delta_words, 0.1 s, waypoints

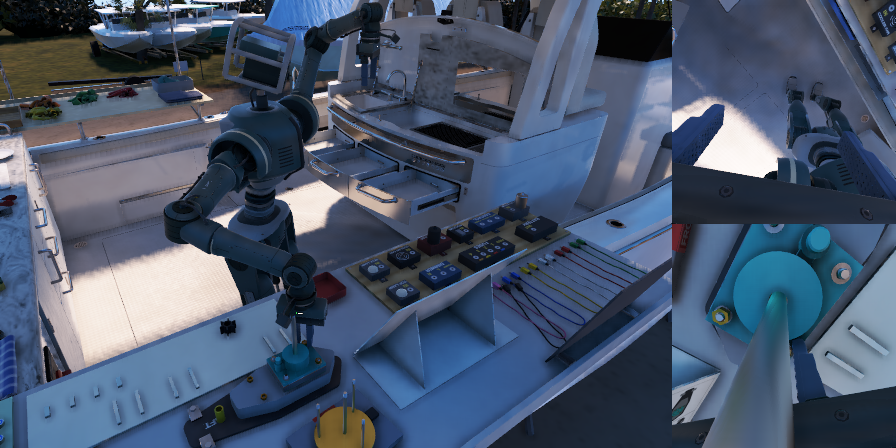R -80 774 764, 0 100 -1, -99 0 17, 18. L 115 330 1574, 0 100 0, -31 0 -95, 110. Base. Camera 865, 0 51 86, 100 0 0

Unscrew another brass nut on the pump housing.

R right 1 away 1 cw 27 close 1 L right 0 B500500500
